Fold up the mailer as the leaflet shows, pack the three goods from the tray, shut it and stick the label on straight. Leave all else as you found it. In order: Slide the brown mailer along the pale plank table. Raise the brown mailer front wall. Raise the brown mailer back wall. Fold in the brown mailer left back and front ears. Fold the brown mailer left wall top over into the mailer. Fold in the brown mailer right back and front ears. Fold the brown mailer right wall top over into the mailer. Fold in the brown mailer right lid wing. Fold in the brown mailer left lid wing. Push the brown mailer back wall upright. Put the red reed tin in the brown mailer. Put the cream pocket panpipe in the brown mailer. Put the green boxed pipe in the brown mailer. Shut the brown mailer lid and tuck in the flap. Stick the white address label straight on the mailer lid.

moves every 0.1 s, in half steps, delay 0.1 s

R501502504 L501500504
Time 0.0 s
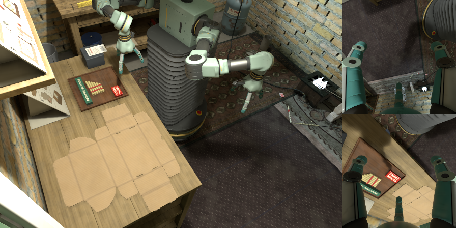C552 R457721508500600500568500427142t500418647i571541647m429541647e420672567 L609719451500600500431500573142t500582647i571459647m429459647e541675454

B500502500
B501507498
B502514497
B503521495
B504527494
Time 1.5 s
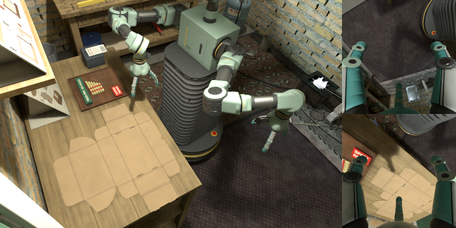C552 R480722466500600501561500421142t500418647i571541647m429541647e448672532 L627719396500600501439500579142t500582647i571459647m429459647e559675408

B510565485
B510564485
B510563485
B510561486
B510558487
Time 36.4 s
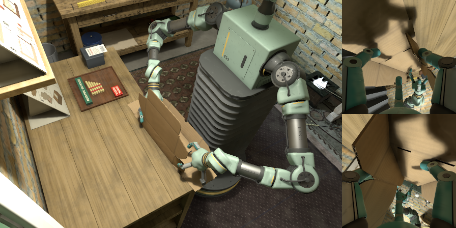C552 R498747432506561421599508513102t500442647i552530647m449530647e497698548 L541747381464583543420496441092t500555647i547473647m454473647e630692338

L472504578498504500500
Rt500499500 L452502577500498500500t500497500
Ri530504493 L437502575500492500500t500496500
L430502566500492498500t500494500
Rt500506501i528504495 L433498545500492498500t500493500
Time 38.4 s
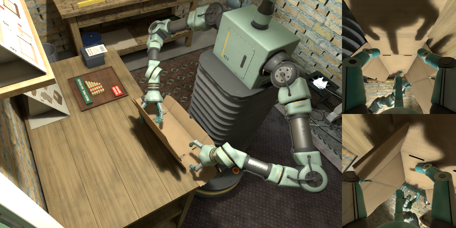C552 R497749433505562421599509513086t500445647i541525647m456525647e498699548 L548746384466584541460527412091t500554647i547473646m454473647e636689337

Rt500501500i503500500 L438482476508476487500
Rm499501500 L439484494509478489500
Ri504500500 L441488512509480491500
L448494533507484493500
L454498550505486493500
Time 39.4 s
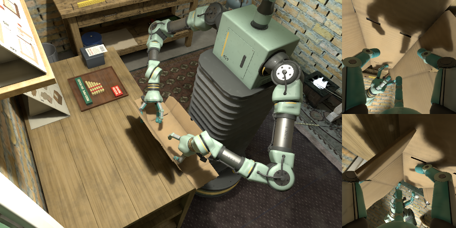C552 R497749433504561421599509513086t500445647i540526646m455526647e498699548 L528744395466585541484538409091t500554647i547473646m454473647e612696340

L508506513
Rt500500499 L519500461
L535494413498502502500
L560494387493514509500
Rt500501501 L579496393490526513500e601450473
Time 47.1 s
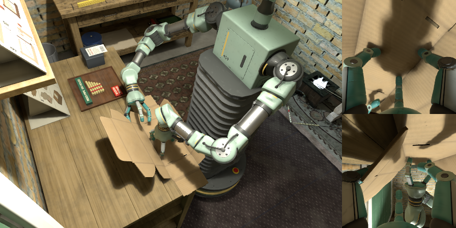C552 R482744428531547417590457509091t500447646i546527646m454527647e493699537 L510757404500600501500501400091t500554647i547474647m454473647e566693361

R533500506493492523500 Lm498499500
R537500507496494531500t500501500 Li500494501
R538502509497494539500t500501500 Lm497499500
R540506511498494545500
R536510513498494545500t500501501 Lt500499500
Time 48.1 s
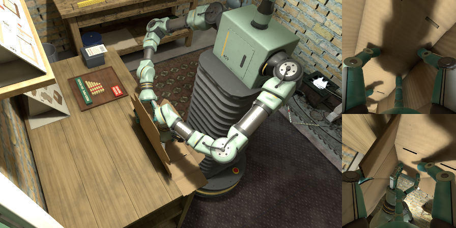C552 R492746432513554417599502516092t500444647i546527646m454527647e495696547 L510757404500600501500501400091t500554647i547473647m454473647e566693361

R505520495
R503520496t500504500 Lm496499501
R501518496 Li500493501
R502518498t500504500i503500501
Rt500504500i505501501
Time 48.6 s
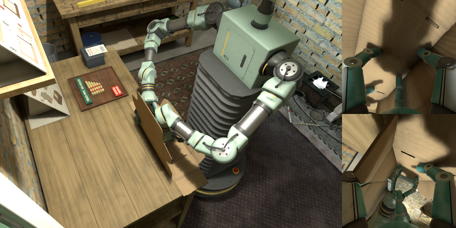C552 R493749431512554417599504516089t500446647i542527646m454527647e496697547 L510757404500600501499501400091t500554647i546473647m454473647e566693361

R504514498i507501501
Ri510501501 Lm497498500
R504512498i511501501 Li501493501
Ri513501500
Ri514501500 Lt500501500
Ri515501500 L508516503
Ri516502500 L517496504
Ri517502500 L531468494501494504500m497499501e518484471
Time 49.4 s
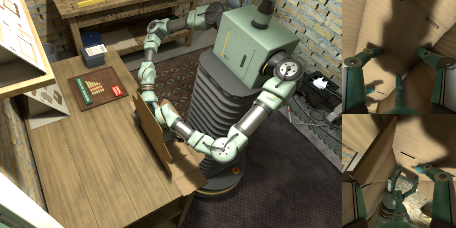C552 R493749431512555417599504516088t500446647i541526646m454527647e496697546 L510757404500600501499501400091t500554647i546473647m453473646e566693361

Ri518502500 L552436469512482515500i503495500
Ri520501499 L570416432521476523500i501503499m502501500
Rt500502500i521501499 L579422397530488528500i500505499
Ri522501499 L581440377532508528500i499505499
Ri522502499 L576458371532524530500m502501500
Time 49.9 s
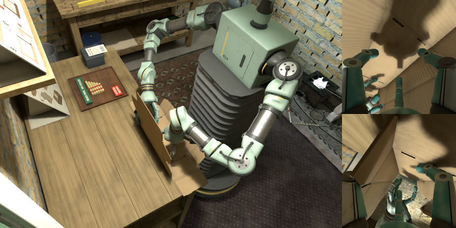C552 R493749431512554417599503516088t500447647i542527646m454527647e496697546 L521745396489599510509511401094t500554647i547470647m452472647e583689346

Ri523502499 L571474376528534533500
Ri523503498 L564488389523544537500
Ri524503498 L558500404515552540500
Ri525503498 L552508419512556543500
L540514434508556545500
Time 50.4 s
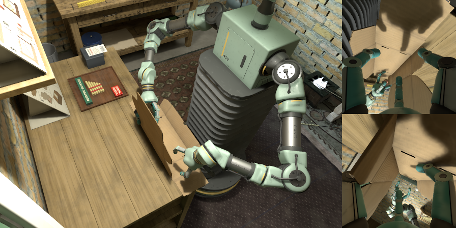C552 R493749431512555417599503516089t500446646i543526647m454527647e496697546 L536739371472590534479529407092t500554647i546473646m453473647e621686334

Ri526504497 L516520456506554544500
Ri527504497 L485526476503550540500
Ri527504497 L449530495500540530500
Ri528504497 L434530505499528522500
Rt500502501 L448520507498516512500
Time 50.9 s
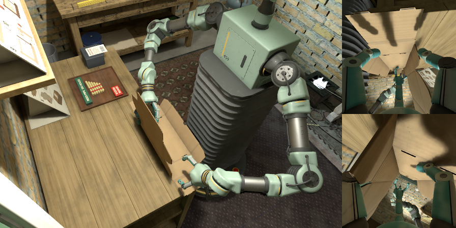C552 R493748431512555417599503516089t500446646i544526647m454527647e496697546 L537742362463578551438520424092t500554647i546473646m453473647e628689336

Ri528505496
Ri529505496
Rt500503500 L500502502
Ri529505496
hold
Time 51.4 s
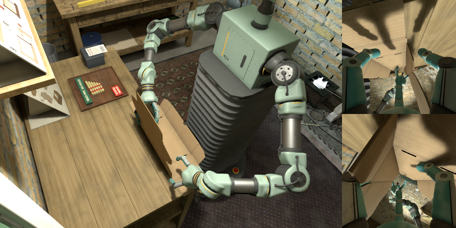C552 R493748431512555417599503516090t500446647i545526647m454527647e496697546 L530745363462576553432516428092t500554647i546473646m453473647e622693338

Ri530505495
L497502508498502502500
Ri531505495 L490506534491510505500
Rt500503499 L491508556483518508500
L514510559479524511500
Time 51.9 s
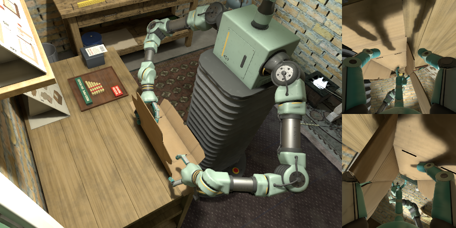C552 R493748431512555417599503516090t500446647i545526647m454527647e496697546 L529745366463577552430513430092t500554647i546473646m453473647e622694338

Ri531506495 L539510549477524511500
Rt500502500 L554510541479522509500
Ri532506494 L548508540483518506500t500499500
Rt500501500 L530506528490512503500t500498500
Lt500497500
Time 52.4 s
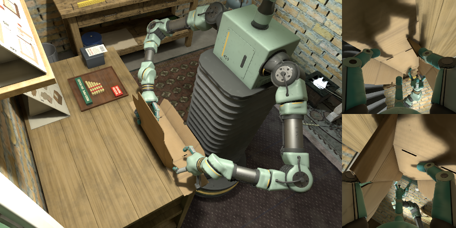C552 R493748430512554417599503516090t500447646i546526647m454527647e495697546 L537747376465582545419498441093t500556647i546473646m453473647e626694339

hold
hold
Rt500500501i532507494 Lt500497500
Lt500497500
L502504518498502500500t500496500
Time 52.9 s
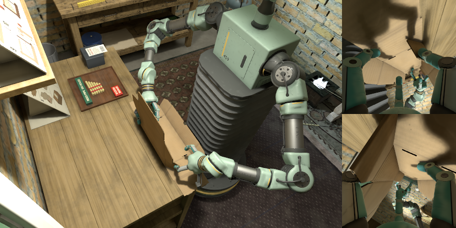C552 R493748430512554417599503516091t500447647i546526646m454527647e495697546 L537747377466582545418497443092t500555646i546473646m453473647e627694339

L505504542494506501500e493514507
L496504565
Rt500500499 L482502575
Ri532508494 L461502574498498500500
L443502570500492502500t500500501
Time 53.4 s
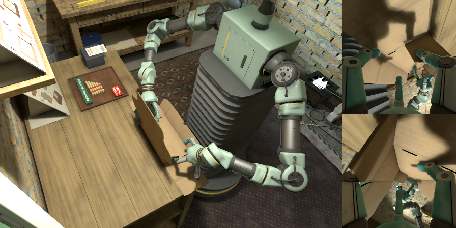C552 R493748430512554417599503516092t500446647i546526646m454527647e495697546 L536747387466583544417495445090t500552646i546473646m453473647e624698341

L437502555500488502500t500501500
Rt500502500 L440502536502486500500
L456500516502490500500t500502500
L474502505
Rt500503500 L515502476500502500500t500502500
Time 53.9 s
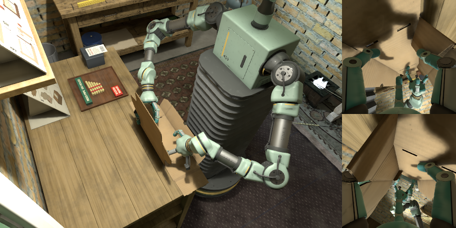C552 R493748430512554417599503517092t500445646i546527646m454527647e495697546 L524747395463583542421496438090t500552647i546473646m453473647e612704345

L561502444498510500500t500502500
L591500409498512500500t500502500
L599500390500508498500t500502500
Rt500503501 L595488409505492491500
L592474446510472483500t500499500
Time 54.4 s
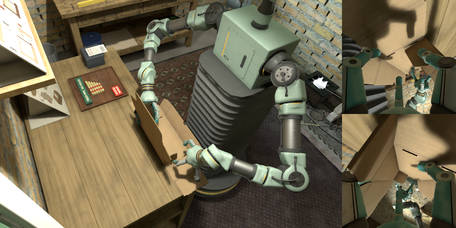C552 R493748430512554417599503517092t500445646i547527647m454527647e495697546 L538747380466584543419496442092t500554647i546473646m453473647e624697340

L579482488515456474500t500499500
Rt500503500 L562510512518448471500
L528528531520446471500
L492528543521448473500
L462508531517456478500
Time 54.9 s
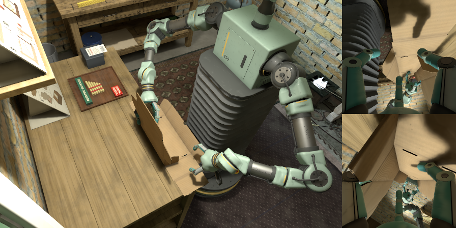C552 R493748430512554417599503516091t500446647i547527647m454527647e495697546 L551747379467584542443517420091t500554647i546473646m453473647e639688337

L446488503514464482500
L439476482510472485500
L439472480510474487500
L440476492509476489500e441506500
L443480509509478489500i498500501
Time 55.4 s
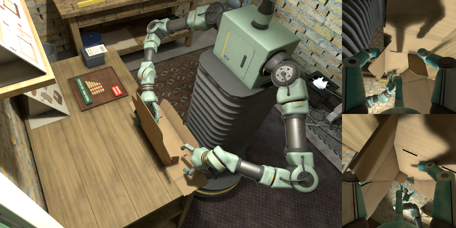C552 R493748430512554417599503516091t500446647i547527647m454527647e495697546 L540744379467584542468532411093t500554647i548473646m453473647e628691337

L446488531507482491500
L452496549505486493500
Ri532507495 L462504563503490496500i497499500
Rt500502499 L469508573
L483512573
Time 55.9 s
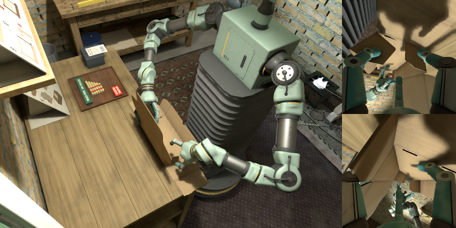C552 R493748430512554417599503516091t500446647i547527647m454527647e495697546 L529742386467585542480537409092t500554647i547474647m453473647e616695339

L494514563
L502514544
Ri531507494 L505512526i499498500
L511502478i500498500
L525494426
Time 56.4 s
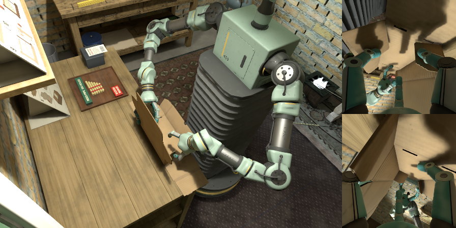C552 R493748430512555417599503517091t500447646i547527647m454527647e495697546 L528744397467585542481538409091t500554647i545473647m453473647e611700342

Ri531507493 L548492391497510504500
Rt500501501 L572496384492524513500i502500500
L568502417490528513500
L542502454i501501500
L516502486
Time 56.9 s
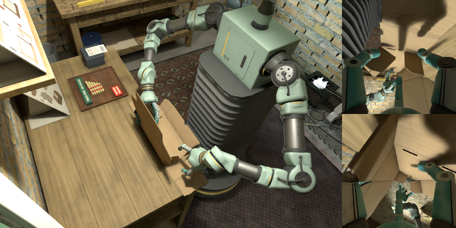C552 R493748430512555417599503516092t500446647i547527647m454527647e495697546 L539743377467584542468532411091t500554647i546472647m453473647e626691337

hold
hold
hold
L520504499512486498500t500502500i502499500m499499500
L540506499528470496500
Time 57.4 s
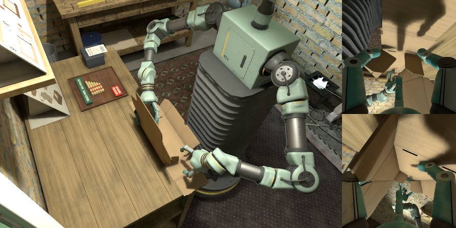C552 R493748430512554417599503516092t500446647i547527647m454527647e495697546 L540743376467584542467532411091t500554647i546473647m453473647e628690337

L562508498541456493500
L572510499547448492500
L577512500551444491500
Rt500502499 L579516500553442491500
L583520501553442491500
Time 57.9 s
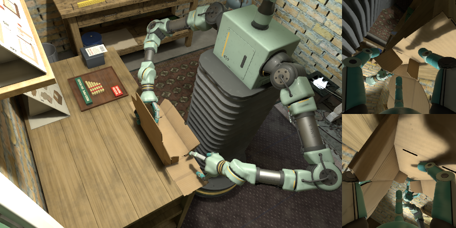C552 R493748430512554417599503516092t500446647i547527647m454527647e495697546 L554744376454571554499560420094t500555647i548472647m453472647e645685338

L587524501553444491500
L587532501551444491500
Rt500502500 L583540499549446492500
L566554497546452494500e567524548
L550570496542458499500e564572572
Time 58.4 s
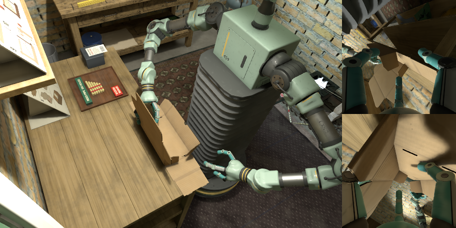C552 R493748430512555417599503517092t500446646i547527647m454527647e495697546 L571750377435553555530584455095t500555647i548472647m453472647e664677342

Rt500503501 L531598492535472508500e549626600
Ri530507494 L519622491526484515500e520662622
L499616490518494516500e484654609
L479588491512498513500e460618580
L462548485e453574542
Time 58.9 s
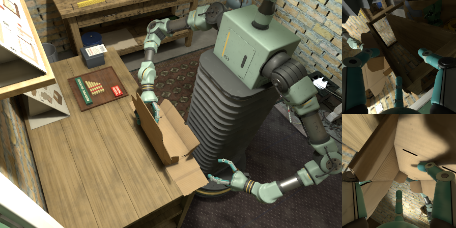C552 R493748430512554417599503516092t500446647i547527647m454527647e495697546 L576770374423535554529594480095t500555647i548472647m453472647e671703363

L455520482e460544517
L466504486500500500500e474520503
L481500492e488508498
hold
Ri530506495 L498502500
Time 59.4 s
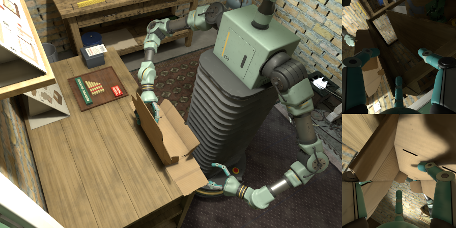C552 R493748430512554417599503516091t500447647i547527646m454527647e495697546 L569774371423532554527595482095t500555647i548472647m453472647e663715369

hold
hold
hold
L499476504498500498500e518486498
Rt500502499 L497448506495500495500e533470492
L497428508495500493500e542454478
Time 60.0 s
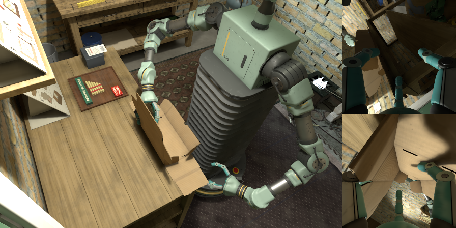C552 R493748430512554417599503516091t500447647i547527647m454527647e495697546 L568772372423533554527594481095t500555647i548472647m453472647e663715369

L497424510495500493500e538442467
L490424515493502495500
L481422521489502495500
L473422524488502498500
L471424528486502498500m499499499
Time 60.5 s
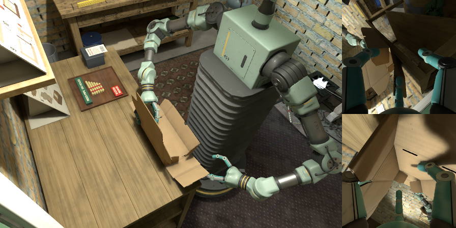C552 R493748430512555417599503517091t500447646i547527647m454527647e495697546 L566755374425540552532591475094t500555647i548472647m452473647e670704363

Rt500501501 L470440530476504501500
L468456534466504504500
L467470539461504509500m499497500
L467476541461504511500m499497500e485486480
Rt500503500i529506495 L471492544461500511500e494526515
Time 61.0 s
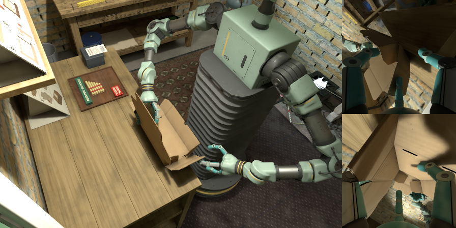C552 R493748430512555417599503516092t500445647i547527647m454527647e495697546 L559745381425549545530585456095t500556647i548472647m452473646e670694354

L476508546461496509500e505566554
L480522547461494509500m500498501e509592586
Rt500503500 L470520532467494506500e494590581
L451514508478494505500m502499501e466572547
L436504486488498502500e442548506
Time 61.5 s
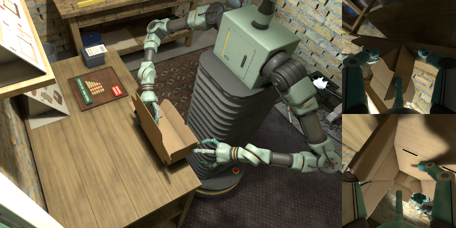C552 R493748430512554417599503516092t500446647i547527647m454527647e495697546 L553746389421554529526572436096t500556647i548472647m450471647e670706365

Rt500504500 L430492475496502501500m502499500
L439484482496506497500
Ri529505495 L452486506491506493500i498501500m501499500
L465492527489504489500
L473500538490502485500i497500500
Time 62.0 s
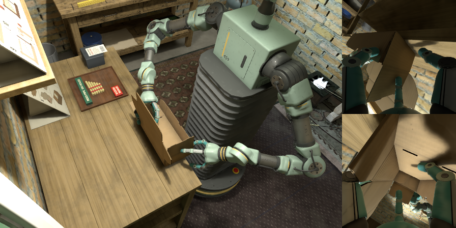C552 R493748430512555417599503516091t500447647i547527647m454527647e495697546 L541744386423557528526568431095t500556647i550473646m453472647e657714363

L475506540493502481500
L477514537497504474500i497499500m501496500
L478518533500504466500
L483522522504506457500m503497500
L490520513510506454500e406486458
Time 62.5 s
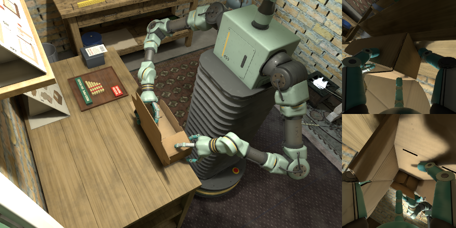C552 R493748430512554417599503516091t500447647i547527647m454527647e495697546 L536746393434570527536561429097t500556647i548473646m450471646e644719363

L495508507516510456500m504500501e415472453
Rt500502500i529505496 L499496504521510459500
L501488504523512463500m504503501
L500484502525514462500m503504500
L498480500525518458500i499500501m503505500
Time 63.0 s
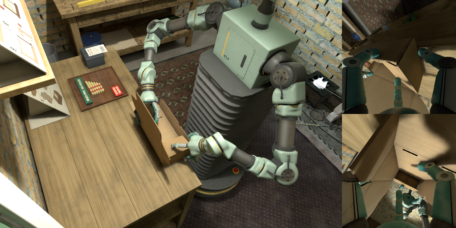C552 R493748431512554417599503516091t500447647i547527647m454527647e495697546 L536746395459581541548558434096t500556647i547472646m452468647e628714354

L483480492519522461500i501500500m503506500
Rt500502499 L456486475504524471500
L446494471496522484500m501505500
Ri529505495 L461500477493514493500
Rt500502500 L482502488m497504500
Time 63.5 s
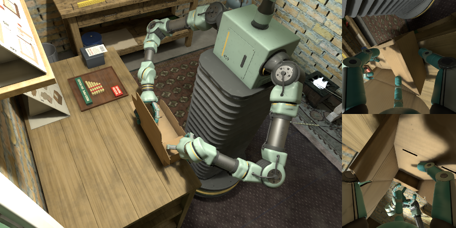C552 R493748431512555417599503517091t500447646i546527647m454527647e495697546 L530742391484584552550552431092t500556647i548472647m456472646e609705347

hold
Lm496503500
Rt500502501 Lm495503500
L500504500498500500500t500497500i497502500m502505500
L497516494484500504500t500495500i496503500m504504500
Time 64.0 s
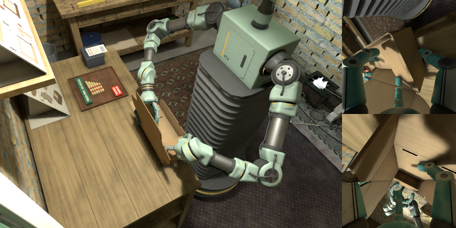C552 R493748431512555417599503517091t500446646i546527647m454527647e495697546 L529742390485585551549551429093t500556647i548472646m454473646e606704347

Ri529506494 L497528490471502508500i496503500m504503500e493510509
L498530486460504503500t500495500i496503500m504503500
L502522486459502493500t500496500i496503500m503505500
L502514486458500487500t500495500i496503500m503505500
L502512488457500483500t500495500i496503500m503505500
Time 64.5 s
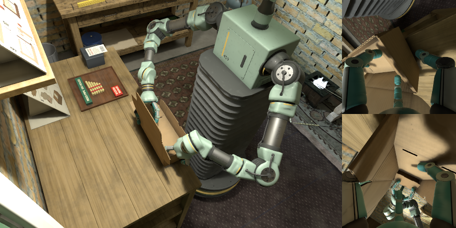C552 R493748431512554417599503516091t500446647i546527646m454527647e495697546 L528746388485594531547534419081t500548647i543475646m460473646e603705348

L496526499459500483500t500495500i496503500m503505500
Ri530506495 L491542511461500481500t500495500i496503500m503505500
L492546513470500484500t500495500i496503500m503505500
L497536506476500487500t500495500i496503500m503504500
L502522498t500495500i496503500m503504500
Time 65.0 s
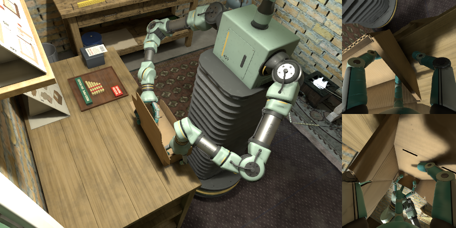C552 R493748431512554417599503516091t500446647i546527646m454527647e495697546 L527753387498600504549505413069t500541647i538477647m464478646e590702350

L504512498494500497500t500495500i496503500m503503500
Lt500495500i496503500m503503500
L502504500t500495500i496503500m503503500
Lt500495500i496503500m504503500
Lt500495500i496503500
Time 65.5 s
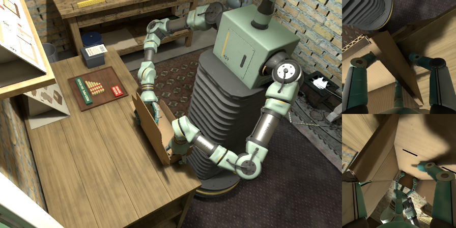C552 R493748431512554417599503516091t500446647i546527646m454527647e495697546 L528754387500600500549500413059t500533647i535479647m466479646e588702351

Lt500495500i496503500m504503500
Lt500495500i496503500m504504500
Rt500502499 Lt500495500i495504500m500502500
Lt500495500m499501500
Lt500495500i495504500
